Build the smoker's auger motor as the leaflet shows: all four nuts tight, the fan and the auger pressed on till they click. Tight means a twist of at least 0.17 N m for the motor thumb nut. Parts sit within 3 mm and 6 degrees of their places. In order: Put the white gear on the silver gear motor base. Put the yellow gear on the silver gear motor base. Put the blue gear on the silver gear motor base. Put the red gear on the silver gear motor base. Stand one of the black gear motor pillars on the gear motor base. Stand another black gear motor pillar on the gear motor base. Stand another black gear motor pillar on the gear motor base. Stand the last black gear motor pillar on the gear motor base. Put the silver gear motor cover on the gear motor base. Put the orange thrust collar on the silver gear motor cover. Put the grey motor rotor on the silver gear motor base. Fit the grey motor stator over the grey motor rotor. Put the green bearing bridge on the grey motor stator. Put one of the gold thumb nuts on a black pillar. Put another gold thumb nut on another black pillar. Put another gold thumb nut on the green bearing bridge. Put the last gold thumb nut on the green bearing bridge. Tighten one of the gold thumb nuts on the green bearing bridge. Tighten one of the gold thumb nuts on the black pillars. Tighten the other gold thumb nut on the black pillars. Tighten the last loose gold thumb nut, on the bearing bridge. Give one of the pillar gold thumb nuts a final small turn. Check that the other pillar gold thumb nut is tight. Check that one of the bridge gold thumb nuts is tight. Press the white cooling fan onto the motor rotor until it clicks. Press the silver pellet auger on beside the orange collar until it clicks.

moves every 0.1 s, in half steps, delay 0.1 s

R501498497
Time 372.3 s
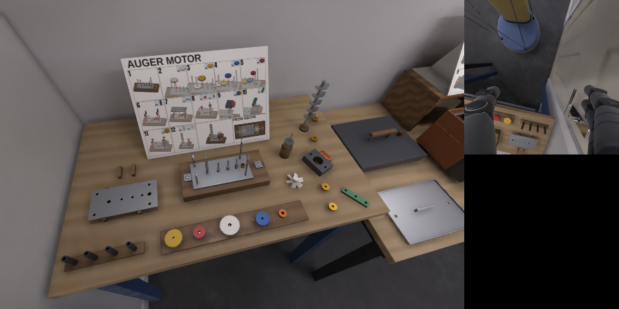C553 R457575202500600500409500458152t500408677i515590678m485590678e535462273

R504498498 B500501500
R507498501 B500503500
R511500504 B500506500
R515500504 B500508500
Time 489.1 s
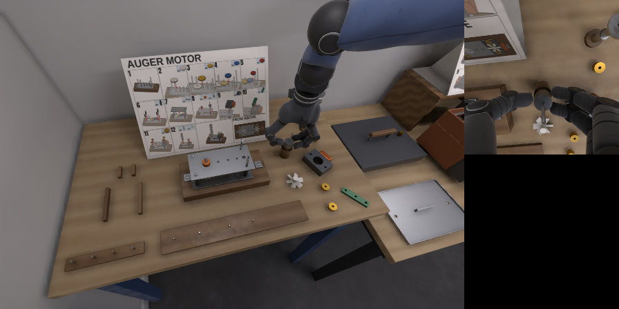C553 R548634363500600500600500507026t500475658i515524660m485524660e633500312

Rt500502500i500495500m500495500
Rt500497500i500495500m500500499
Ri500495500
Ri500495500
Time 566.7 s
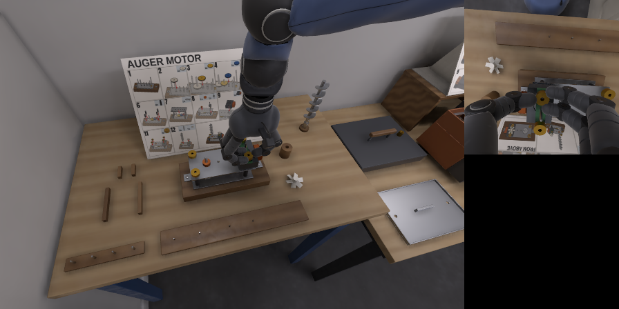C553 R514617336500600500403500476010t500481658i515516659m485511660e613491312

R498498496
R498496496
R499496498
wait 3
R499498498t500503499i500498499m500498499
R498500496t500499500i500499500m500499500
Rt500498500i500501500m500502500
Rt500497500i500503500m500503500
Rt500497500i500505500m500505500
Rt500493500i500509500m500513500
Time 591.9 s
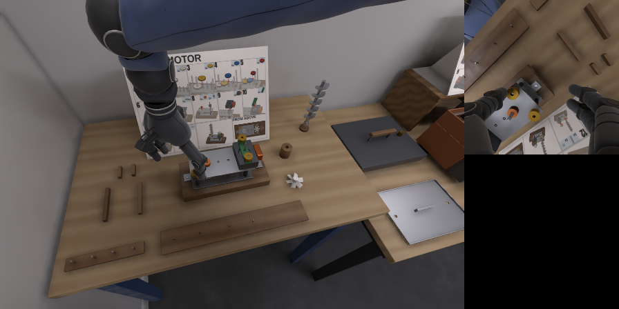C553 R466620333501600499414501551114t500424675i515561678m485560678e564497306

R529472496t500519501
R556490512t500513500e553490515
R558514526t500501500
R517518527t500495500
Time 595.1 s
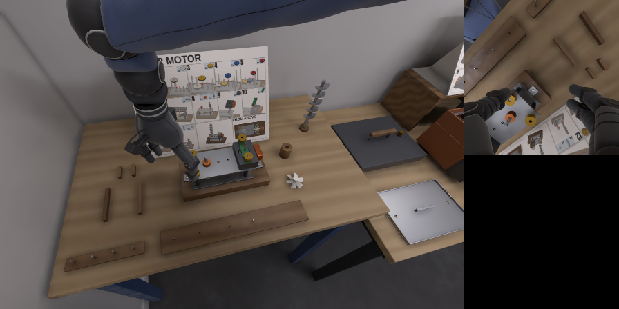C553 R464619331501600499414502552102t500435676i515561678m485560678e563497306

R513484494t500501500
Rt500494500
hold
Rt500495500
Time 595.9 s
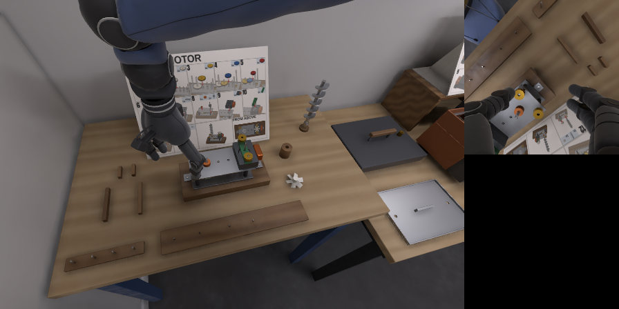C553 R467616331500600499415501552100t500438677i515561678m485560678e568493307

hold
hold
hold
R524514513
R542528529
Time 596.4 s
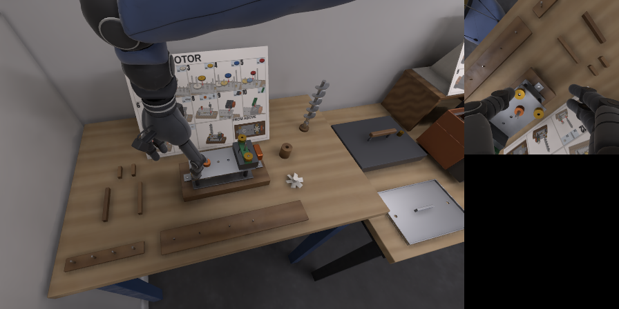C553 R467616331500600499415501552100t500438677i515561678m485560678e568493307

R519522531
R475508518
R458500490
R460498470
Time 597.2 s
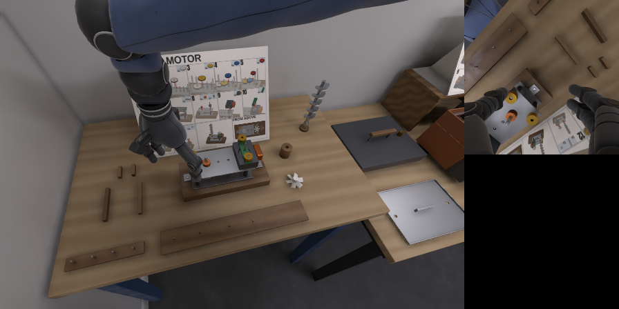C553 R464620332501600499414501552110t500428676i515561678m485560678e562497305

R557490514t500511500
R556514527t500499500
R517520527t500494500
R474510516t500493500
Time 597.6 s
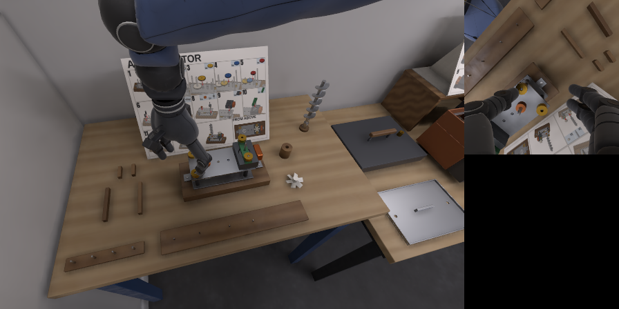C553 R472619334500600500415500552093t500445677i515561678m485560678e572496308

R456502491e452508487
R459498468e464500488
R457496464
R460494474t500514502
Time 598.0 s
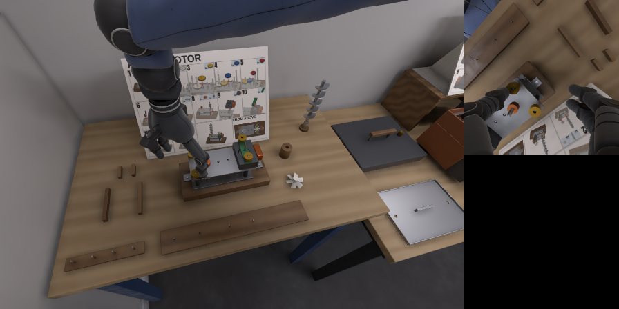C553 R468621335501600499414502551112t500426675i515561678m485560678e566496307

R492484486t500518502
R531474495t500517502
R556490512t500511501
R558514526t500501500
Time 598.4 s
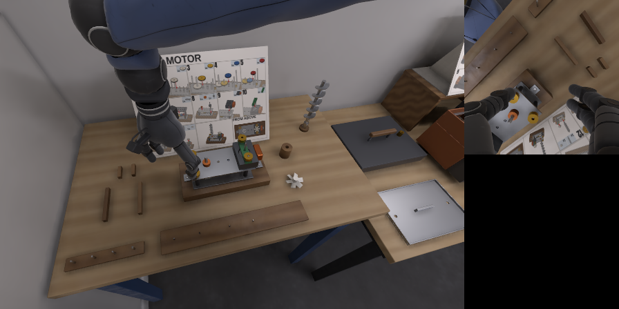C553 R466618331501600500414501552096t500441677i515561678m485560678e566495306

R517518527t500495500
R473510517t500493499e461516491
R456502489e452508487
R459498468e465506490
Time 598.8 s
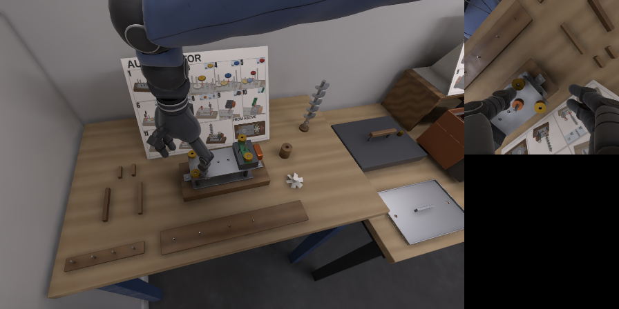C553 R471621337500600499415501552100t500438677i515561678m485560678e569497308

R457498464t500508501e467510491
R460494474t500514502
R492482486t500518502
R531474495t500516502
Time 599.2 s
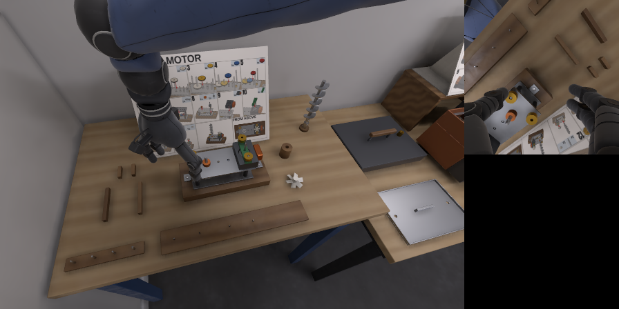C553 R464620332501600499414502551109t500429675i515561678m485560678e562497305

R556490512t500510501
R558514526t500501500
R517520527t500495500e499514503
R472510515e460510490
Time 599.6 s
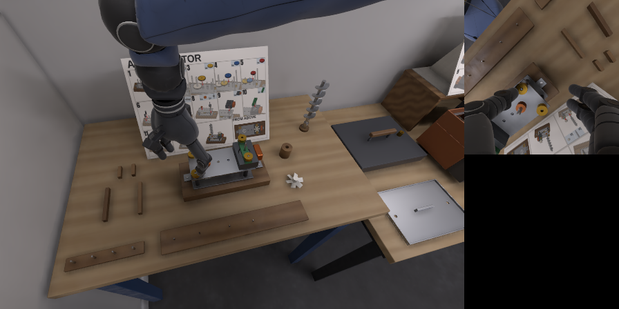C553 R472619334500600500415500552093t500445677i515561678m485560678e572496308

R454500490t500495500e455510488
R459498468
R457498464t500508500
R462494473t500515501
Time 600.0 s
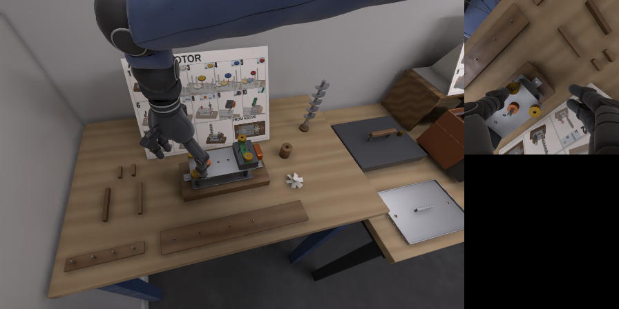C553 R468621335501600499414501551112t500426675i515561678m485560678e566497307

R492482486t500519502
R531472495t500517501
R556490512t500510501
R556514527t500499500e544508515
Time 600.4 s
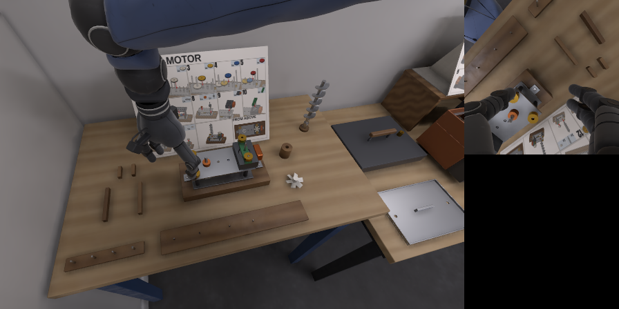C553 R466618331501600500414501552096t500442677i515561678m485560678e566495306

R517520527t500494500
R472508515
R456502491t500496500
R460498470
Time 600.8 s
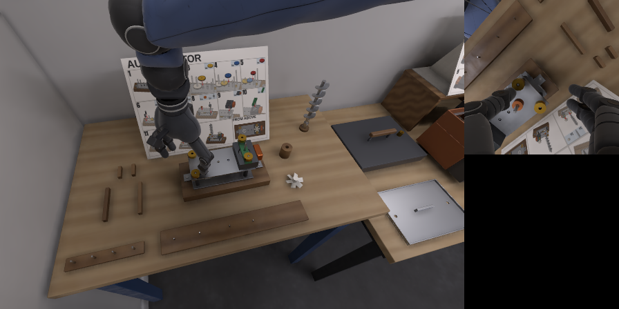C553 R470621337500600499415501552101t500437676i515561678m485560678e569497308

R459498464t500508501
R459496472t500514502
R487484482t500518502
R527474492t500518501e540484510
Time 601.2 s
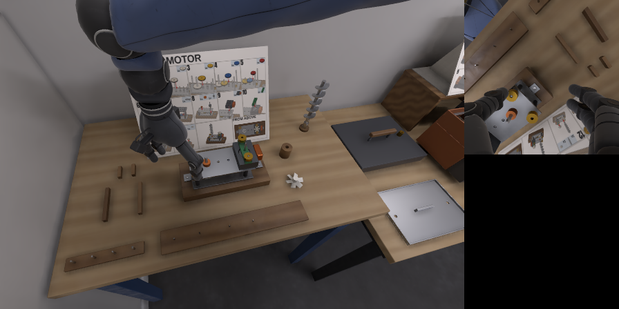C553 R464620332502600499414502551110t500428675i515561678m485560678e562497305

R556490512t500511500e558490517
R558514526t500499500e547508516
R517518527t500494500
R472510515t500493500
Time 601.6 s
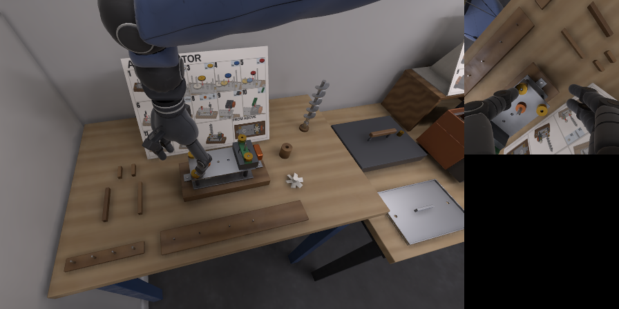C553 R472619334500600500415501552093t500445677i515561678m485560678e572495308

R456502489
R460498470
R459498464t500507501
R458498466t500512501
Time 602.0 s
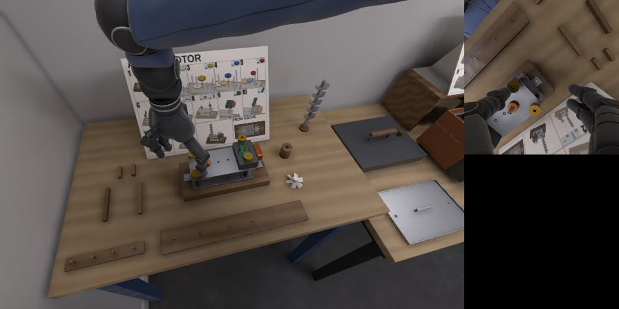C553 R468620336501600499414502551109t500428675i515561678m485560678e566497307

R489488481t500515502
R529476491t500513501
R559490513t500504501e561490518
R558514526t500498500
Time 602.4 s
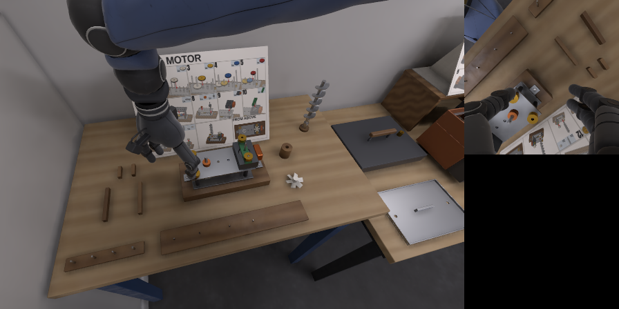C553 R465618331501600500414501552097t500441677i515561678m485560678e566496306

R517520527t500496500
R472510515
R455502492
R460498470
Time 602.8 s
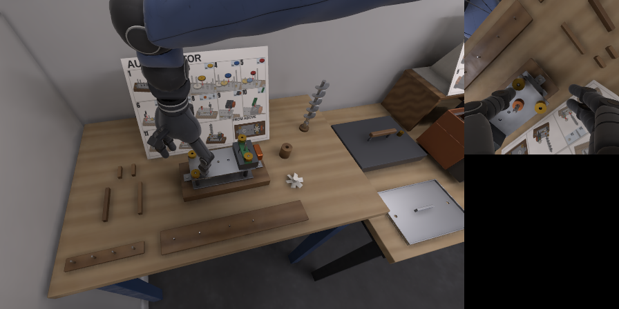C553 R471621337500600499415501552100t500438677i515561678m485560678e569497308

R457496464
R456494467t500513501
R482478480t500517502e497492497
R516464491t500516501e531476506
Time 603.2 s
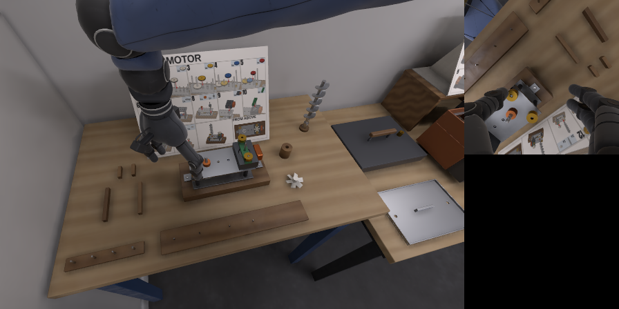C553 R464620332502600499414502551109t500429676i515561678m485560678e562498306

R524466496t500506500
Rt500498500
Rt500495500
hold
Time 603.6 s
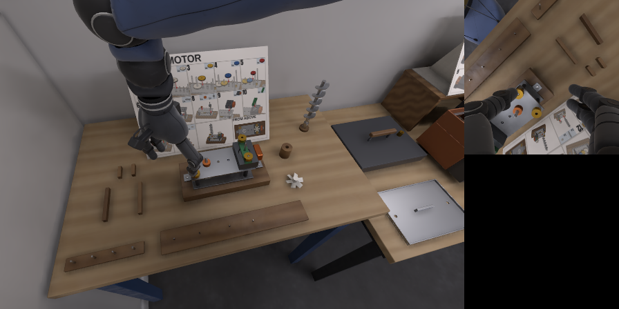C553 R466615331500600500414500552095t500443677i515561678m485560678e567493306

hold
Rt500499500
hold
R498496496
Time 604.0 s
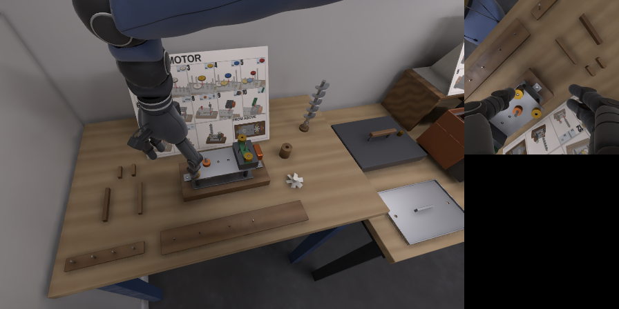C553 R466615331500600499415501552099t500439677i515561678m485560678e567493306

hold
hold
hold
R500488500500490500500
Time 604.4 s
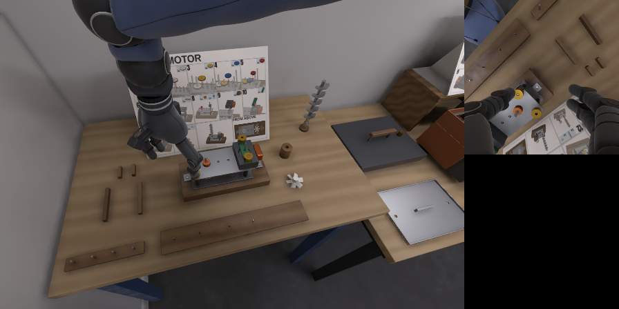C553 R466615331500600499415501552099t500438677i515561678m485560678e567493306

R500480504500476500500
R500480509500456500500
R499486512500436500500e482478489
R498490516500426500500e478474486
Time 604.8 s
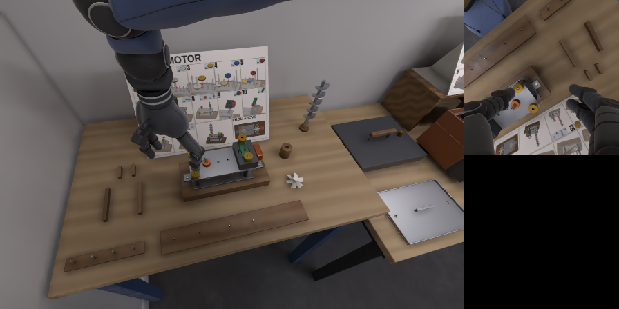C553 R466612332500600499407501536099t500438677i515561678m485560678e566491305

R498494519500424500500e478478486
R499498518502422499500e478482486
R499500518502422499500e478482486
R500510515500426500500
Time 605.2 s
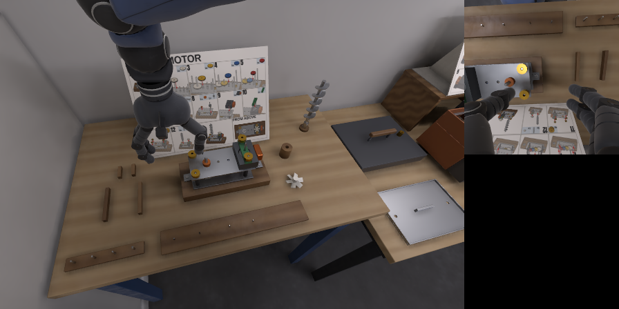C553 R466611337501600500402501479099t500438677i515561678m485560678e563484302

R498520516501434502500e487520501
R499534507501460502500e493540510
R497540499500486500500
R485528482
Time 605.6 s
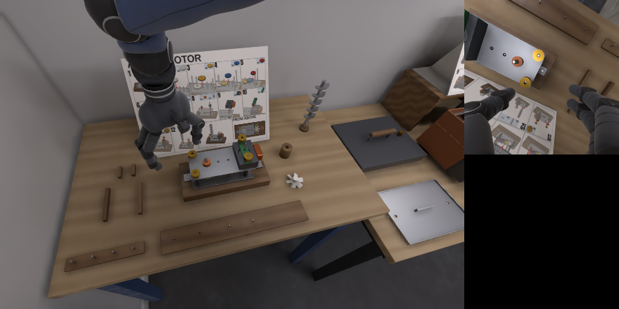C553 R466616340500600500421500438099t500438677i515561678m485560678e561486302

R475510465
R490500454
R511498451
R514498448t500510501
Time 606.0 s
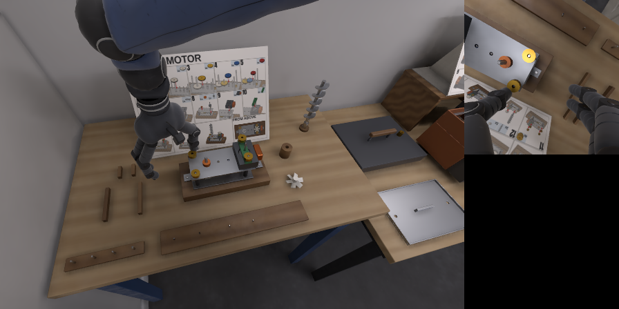C553 R463620336501600500423501437108t500429676i515561678m485560678e559488302

R504492454t500515502
R505478487t500519502
R509470525t500519501
R503490556t500512500e493506499
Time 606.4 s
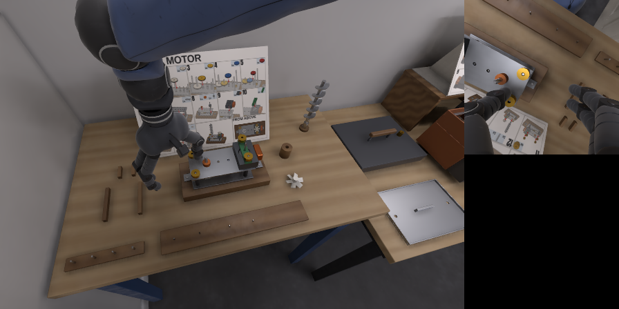C553 R466619329501600500422501437103t500435677i515561678m485560678e562486303

R492518561500500500500t500499500e470526496
R478522523t500494500e464528494
R471512480t500492500e473520495
R490500458e496506500
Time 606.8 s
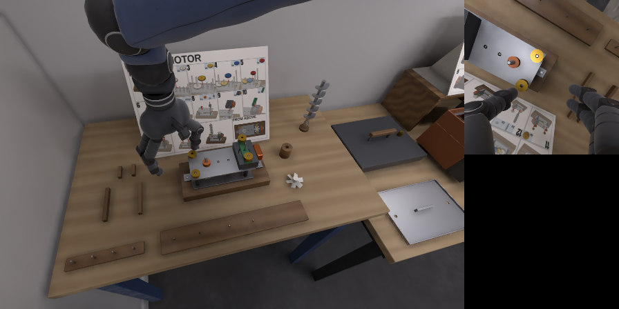C553 R464620339501600500422500437096t500442677i515561678m485560678e559488302

R513496450e516498506
R515496447t500508501e519498507
R505492452t500513502
R502478486t500517502
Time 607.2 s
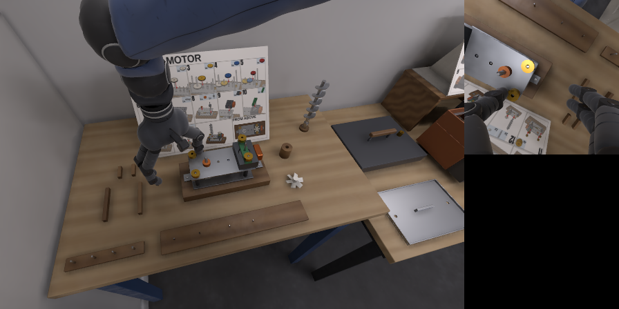C553 R466621331501600501422501437112t500425675i515561678m485560678e561487303

R509468525t500517502
R505490555t500512500
R492520561t500501500
R478524523t500495500
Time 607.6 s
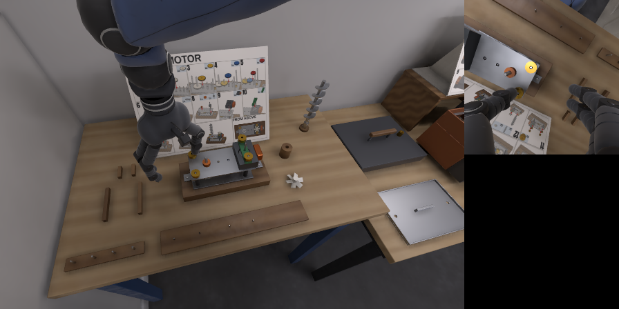C553 R466617335501600500422501437094t500444677i515561678m485560678e562486303

R471510480t500494500
R489498457e494496496
R511494451
R513494446t500508501
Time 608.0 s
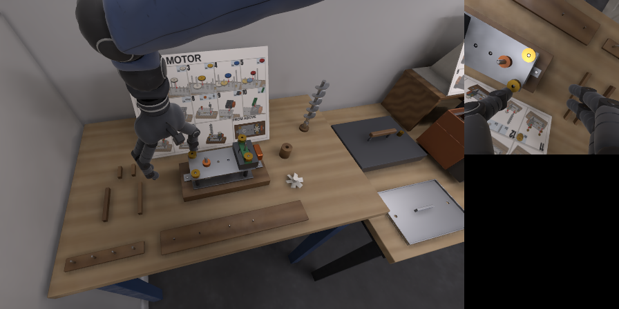C553 R463621336501600500422501437107t500431676i515561678m485560678e558488302

R504490450t500514501
R504476485t500518502
R510468526t500517501
R503490556t500511500
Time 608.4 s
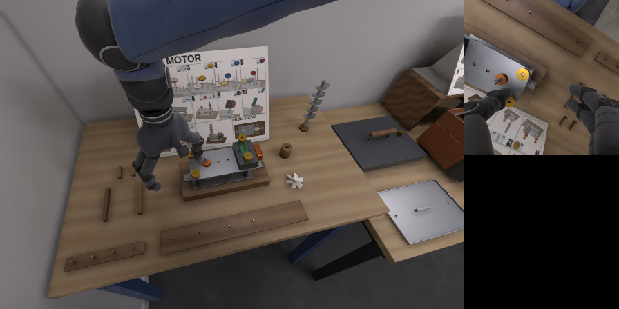C553 R466619329501600501422501437102t500436676i515561678m485560678e562486303

R492520559t500499500
R478524523t500495500
R472510482t500494500
R489498457e494498496
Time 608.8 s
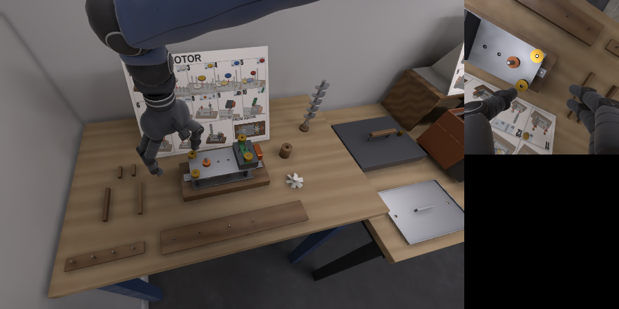C553 R464620339501600499422500437096t500442677i515561678m485560678e559489302

R510494449
R515494445
R505492452t500514502
R505478487t500517502
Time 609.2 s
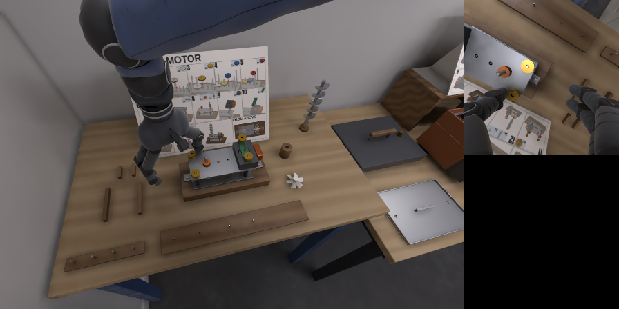C553 R466621331501600500422501437112t500426675i515561678m485560678e562487303

R510470526t500517502
R503490556t500511501
R492518559t500499500
R478522523t500495500e462526493
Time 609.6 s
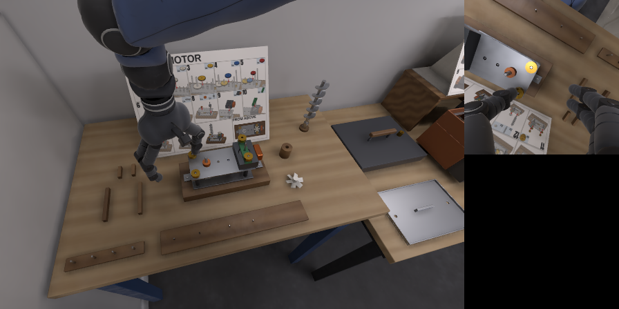C553 R466617335501600500422501437094t500444677i515561678m485560678e563486303

R471510480t500494499
R488500455
R511496451
R514494448t500508501
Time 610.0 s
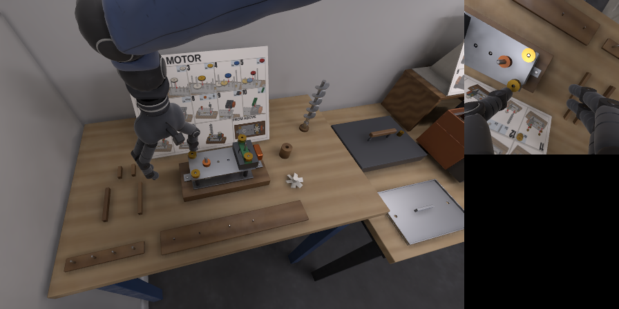C553 R463621336501600500422501437108t500430676i515561678m485560678e558488302

R505492452t500514502
R506480484t500518502
R511470524t500517502
R503490556t500511501e493506499
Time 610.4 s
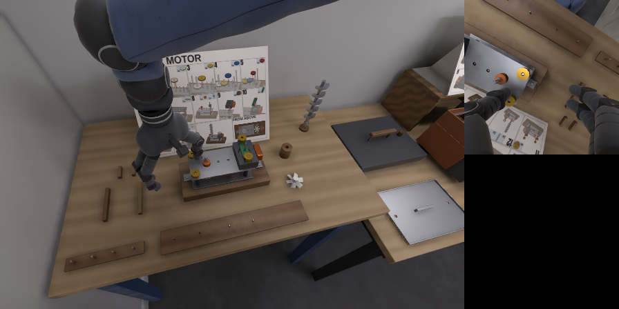C553 R466619329501600501422501437102t500436676i515561678m485560678e562486303

R490518560t500499500e469524494
R478522523t500495500e464530494
R472510482t500494500e473520495
R491500456e496504500
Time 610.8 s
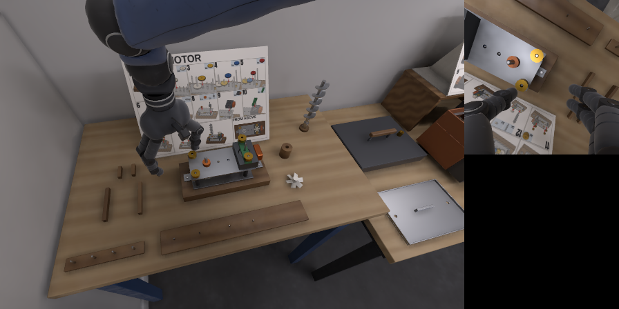C553 R464620339501600500422500437096t500441677i515561678m485560678e559489302

R512496449
R514496448t500508500
R503494453t500514501
R504480485t500517501
